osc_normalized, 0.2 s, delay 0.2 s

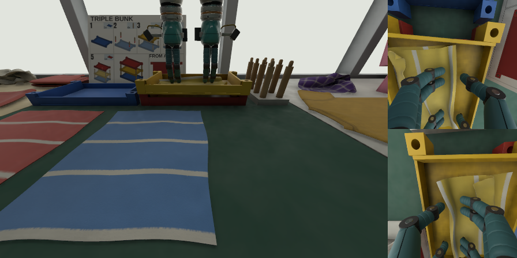R 660 -48 63, 5 0 -100, -100 -1 -5, 28, tips 0 -23 146, 12 22 147, -12 22 147. L 660 62 61, 5 0 -100, 100 0 5, 28, tips 0 23 146, 12 -22 147, -12 -22 147. Base. Head 0 32. Camera 187 0 144, 85 0 -53, 0 -100 0

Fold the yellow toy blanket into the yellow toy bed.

[0.000, 0.000, -0.003, 0.000, 0.000, 0.000, 0.81, 0.000, 0.021, 0.000, 0.000, -0.023, 0.001, 0.000, -0.023, 0.001, 0.000, 0.000, 0.000, 0.000, 0.000, 0.000, 0.81, 0.000, -0.019, 0.000, 0.000, 0.016, 0.000, 0.000, 0.019, 0.000, 0.000, 0.000, 0.000, 0.000, 0.000]
